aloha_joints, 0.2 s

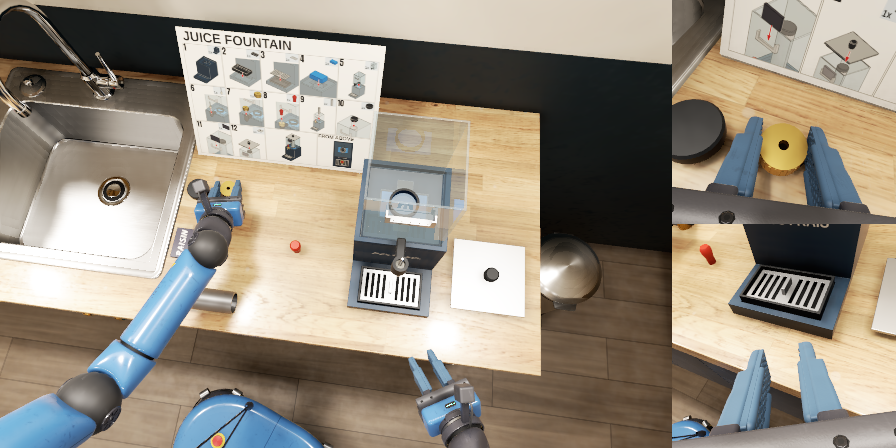R joints 26 6 99 52 -87 111, 549 -249 108, 53 62 -58, 76 -65 0, 26. L joints -1 18 67 -39 -42 -129, 699 300 21, 71 41 -57, 50 -86 0, 37. Torso joints 792. Base. Camera 463 -135 992, 27 17 -95, 47 -88 -2
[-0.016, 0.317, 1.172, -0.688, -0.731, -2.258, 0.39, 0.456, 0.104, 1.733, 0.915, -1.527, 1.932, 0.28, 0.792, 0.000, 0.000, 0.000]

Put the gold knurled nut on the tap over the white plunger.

[-0.016, 0.311, 1.193, -0.678, -0.742, -2.272, 0.00, 0.457, 0.104, 1.734, 0.916, -1.527, 1.932, 0.28, 0.792, 0.000, 0.000, 0.000]
